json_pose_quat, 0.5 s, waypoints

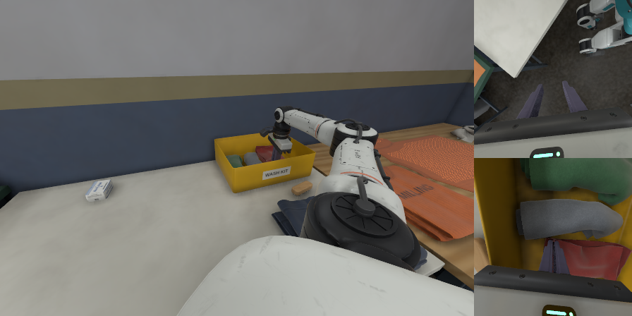R 237 -798 28, 8 -10 -99, 61 -78 13, 4. L 365 315 221, 15 -10 -98, -99 -1 -15, 51. Base. Head -66 29. Camera 107 -83 462, 36 -80 -48, -91 -41 0
{"right": {"position": [0.237, -0.798, 0.028], "rotation": [0.060, 0.943, 0.327, 0.022], "gripper": 0.004}, "left": {"position": [0.365, 0.315, 0.221], "rotation": [0.017, -0.704, 0.704, -0.089], "gripper": 0.051}, "base": [0.000, 0.000, 0.000], "head": [-1.150, 0.499]}

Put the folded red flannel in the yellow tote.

{"right": {"position": [0.233, -0.794, 0.030], "rotation": [0.058, 0.943, 0.328, 0.021], "gripper": 0.023}}
